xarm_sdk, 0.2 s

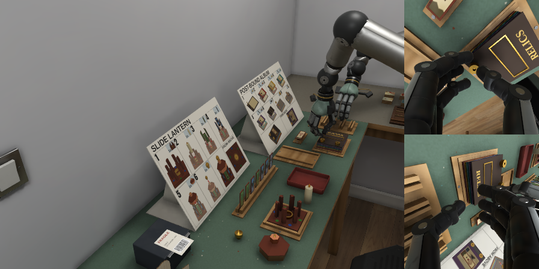R 430 -167 91, 4 70 -71, 3 71 70, 18, tips 0 -18 145, 23 17 146, 0 17 146, -23 17 146. L 481 -8 78, 0 0 -100, -76 -65 0, 17, tips 0 16 144, 23 -7 144, 0 -19 147, -23 -7 144. Base. Camera 238 1344 785, 45 -76 -47, -87 -49 -5
right.set_servo_cartesian([429.9, -167.0, 90.7, 135.3, 0.5, 177.3])
right.set_gripper_position(118)
right.move_thumb(0.0, -18.0, 144.9)
right.move_index(23.0, 17.3, 146.3)
right.move_middle(0.0, 17.2, 146.1)
right.move_ring(-23.0, 17.3, 146.5)
left.set_servo_cartesian([480.9, -7.7, 77.8, 180.0, 0.0, -49.6])
left.set_gripper_position(116)
left.move_thumb(0.0, 15.9, 143.8)
left.move_index(23.0, -7.2, 143.6)
left.move_middle(0.0, -19.0, 146.9)
left.move_ring(-23.0, -7.1, 143.7)
base.move(0.0, 0.0, 0.0)

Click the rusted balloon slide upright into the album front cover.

right.set_servo_cartesian([430.6, -191.0, 98.6, 135.3, 0.2, 177.4])
right.set_gripper_position(119)
right.move_thumb(0.0, -18.4, 145.0)
right.move_index(23.0, 17.0, 146.3)
right.move_middle(0.0, 16.2, 146.1)
right.move_ring(-23.0, 17.4, 146.7)
left.set_servo_cartesian([497.8, -15.6, 75.9, 180.0, 0.1, -24.6])
left.set_gripper_position(237)
left.move_thumb(0.0, 27.9, 144.8)
left.move_index(23.0, -24.2, 146.6)
left.move_middle(0.0, -28.0, 146.9)
left.move_ring(-23.0, -24.0, 146.7)
base.move(0.0, -0.2, 0.0)
